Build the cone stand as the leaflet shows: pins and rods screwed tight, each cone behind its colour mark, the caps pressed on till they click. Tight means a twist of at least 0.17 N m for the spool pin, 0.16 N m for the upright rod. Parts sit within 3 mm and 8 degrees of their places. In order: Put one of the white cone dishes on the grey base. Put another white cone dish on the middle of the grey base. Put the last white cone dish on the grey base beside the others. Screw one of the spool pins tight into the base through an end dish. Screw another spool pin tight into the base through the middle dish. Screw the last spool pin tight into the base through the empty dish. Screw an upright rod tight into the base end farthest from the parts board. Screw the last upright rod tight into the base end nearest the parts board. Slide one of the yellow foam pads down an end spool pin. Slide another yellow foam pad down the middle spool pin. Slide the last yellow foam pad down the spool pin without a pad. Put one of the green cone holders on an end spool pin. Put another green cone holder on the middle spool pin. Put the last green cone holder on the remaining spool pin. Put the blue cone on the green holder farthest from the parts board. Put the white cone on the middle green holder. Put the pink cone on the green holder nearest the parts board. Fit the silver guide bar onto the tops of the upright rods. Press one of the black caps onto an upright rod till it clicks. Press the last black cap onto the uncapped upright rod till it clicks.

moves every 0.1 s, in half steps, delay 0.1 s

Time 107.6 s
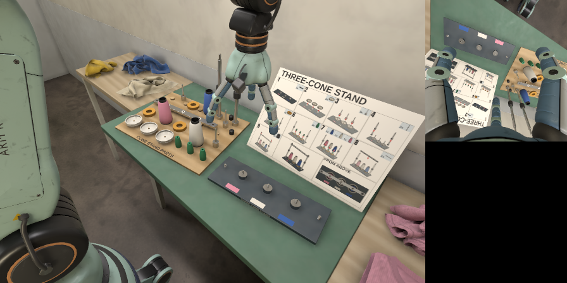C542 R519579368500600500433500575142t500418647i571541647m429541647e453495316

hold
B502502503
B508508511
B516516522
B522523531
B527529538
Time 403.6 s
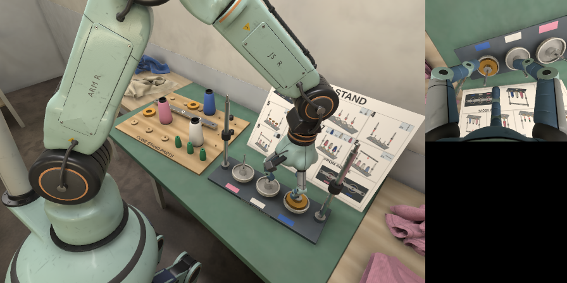C542 R544621352501600500490500600068t500459646i536521646m463521646e473502352

R391498507500504502500
R390504512500504502500
R394504522500504502500
R398504531500504502500
R403502542501504502500
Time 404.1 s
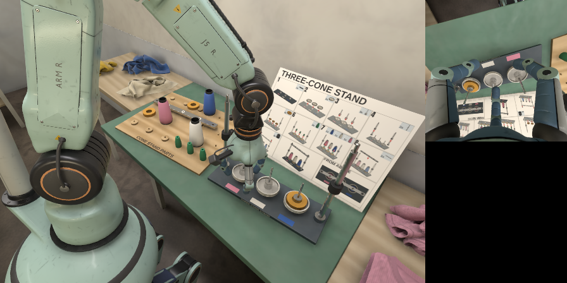C542 R515621356501600499494501600068t500458646i536521646m463521646e451495351

R407500553501506502500
R412498565
R420496573501504502500
R429494581501504502500
R433494589501504502500
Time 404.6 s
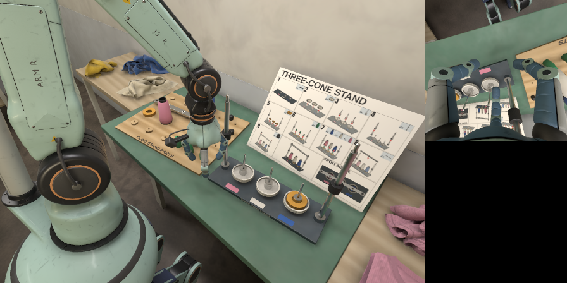C542 R491620373501600499499501600068t500458646i536521646m463521646e438492347

R440494593501504502500
R442494595501504502500
R444492595501504502500
R444492595503504503500
R443492597503506503500
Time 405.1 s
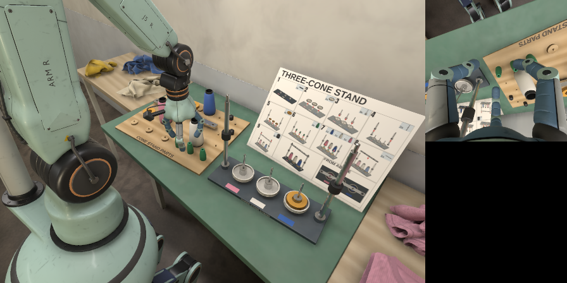C542 R477619395501600499502501600068t500458646i536521646m463521646e440492347

R444494595
R443492597501504502500
R441492597501504502500
R441492597501504502500
R443494597502504500500
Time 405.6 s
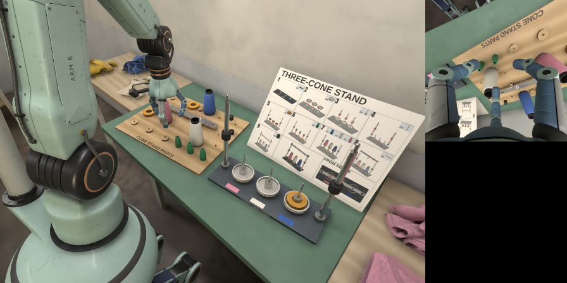C542 R460616423501600499507501600068t500458646i536521646m463521646e444496361

R444494595502504500500
R443492597501504502500
R443492597501504502500
R444494595502504500500
R444504593502504500500
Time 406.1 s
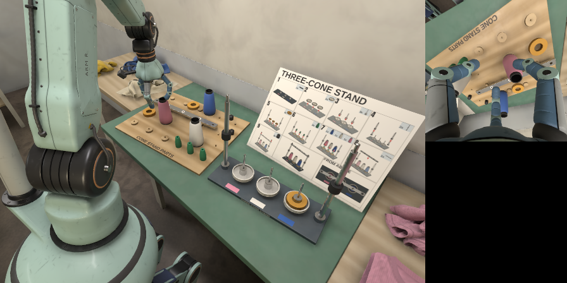C542 R446615446501600499510501599068t500458646i536521646m463521646e443501375

R445514590501504502500
R452536579501504502500
R459556566
R470574548502502500500
R482584531
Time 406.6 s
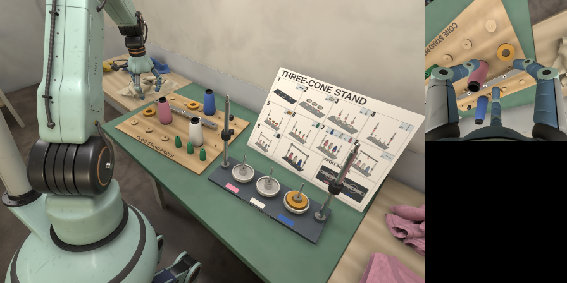C542 R432622468500600499514501599068t500458646i536521646m463521646e438513394

R491580518
R498566508
R500542502
R500518500
R500506498
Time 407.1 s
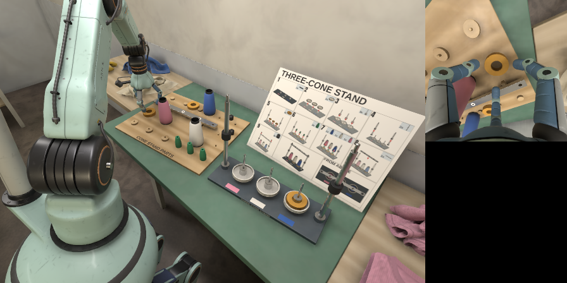C542 R430640473500600499514501599068t500458646i536521646m463521646e437523405

hold
R502502500
hold
hold
R500514502
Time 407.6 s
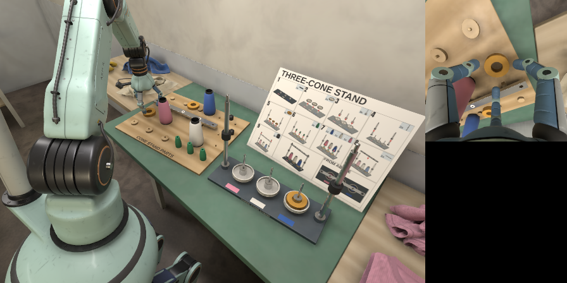C542 R430641472500600500514500599068t500458646i536521646m463521646e437523405

R499528504
R500532502
R500528500
R500516500
hold
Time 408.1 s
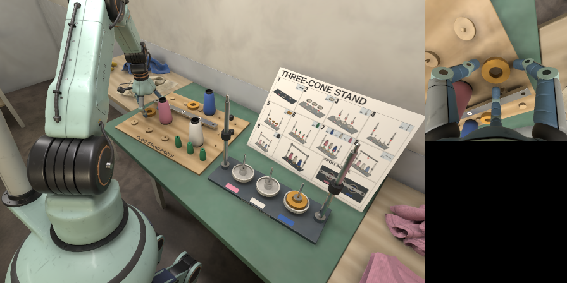C542 R430647473500600500514500599068t500458646i536521646m463521646e437526408

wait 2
Rt500504500i496498500m504498500
hold
Rt500504500m504498500
Rt500504500i496498500m504498500
Rt500504500i496498500m504498500
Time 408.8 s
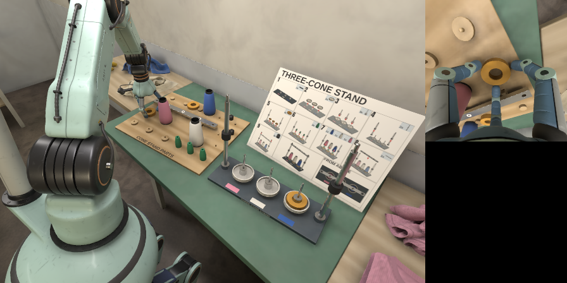C542 R430647473500600500514500599060t500463646i533519646m467519646e437526408

Rt500504500i496498500m504498500
Rt500504500i497498500m504498500
Rt500499500i497498500m499500500
Rt500502500m502499500
Rt500506498i493495498m508495498
Rt500511497i488493496m514492496
Rt500511496i487493495m514492495
Rt500511497
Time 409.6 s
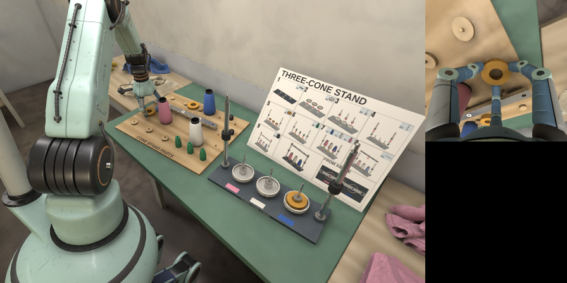C542 R430647473500600500514500599049t500467646i528516646m471517646e437526408

hold
hold
R500476500
R502448499
R507420496
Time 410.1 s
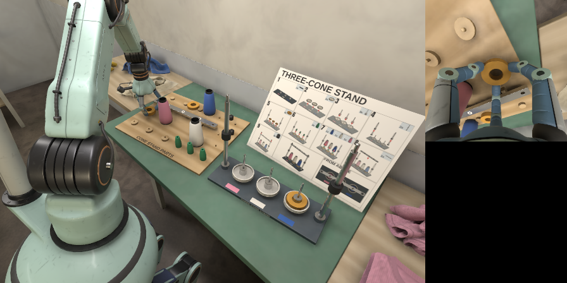C542 R430642473500600500514500599049t500467646i527516646m471517646e437524406

R512404493
R526398486500498500500
R542404479500496500500
R563424470500494500500
R579448462498492500500
